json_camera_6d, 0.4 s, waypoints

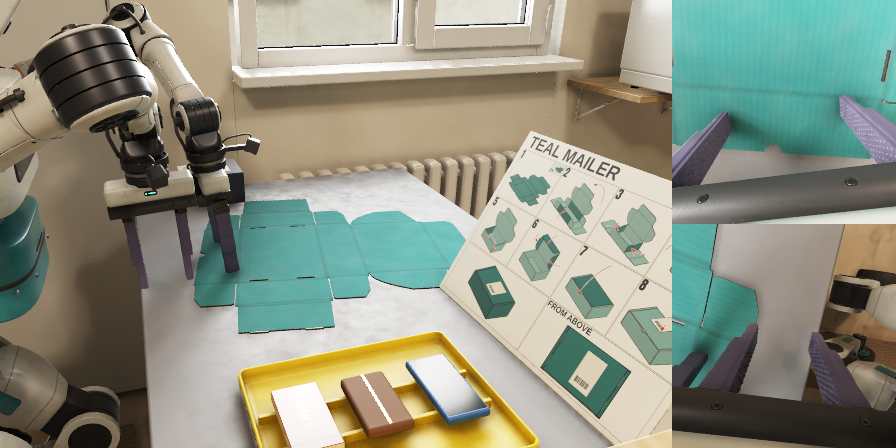R -277 83 958, 5 91 41, -94 18 -28, 60. L -211 48 1120, 10 90 42, 33 37 -87, 127. Base. Camera 500, 0 -92 -39
{"right": {"position": [-0.277, 0.083, 0.958], "rotation": [0.332, 0.377, -0.865, -0.942, 0.179, -0.284], "gripper": 0.060}, "left": {"position": [-0.211, 0.048, 1.120], "rotation": [0.938, -0.226, 0.264, 0.334, 0.370, -0.867], "gripper": 0.127}, "base": [0.000, 0.000, 0.000]}

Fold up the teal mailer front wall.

{"right": {"position": [-0.277, 0.085, 0.954], "rotation": [0.324, 0.370, -0.871, -0.945, 0.173, -0.278], "gripper": 0.060}, "left": {"position": [-0.200, 0.043, 1.099], "rotation": [0.945, -0.182, 0.271, 0.321, 0.372, -0.871], "gripper": 0.124}, "base": [0.000, 0.000, 0.000]}
